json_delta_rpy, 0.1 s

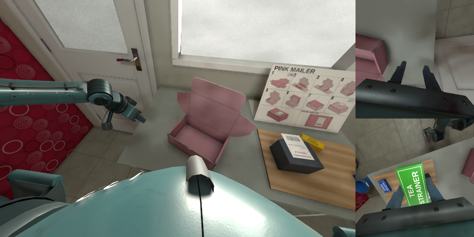R 251 -453 270, 1 -1 -100, 19 98 -1, 55. L 438 231 134, 37 -19 -91, 47 88 0, 44. Base. Head 7 49. Camera 107 10 533, 66 9 -75, 13 -99 0

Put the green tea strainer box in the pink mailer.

{"right": {"position": {"x": 3.3, "y": 24.4, "z": -0.6}, "rotation": {"roll": 0.4, "pitch": -0.1, "yaw": -0.7}}}
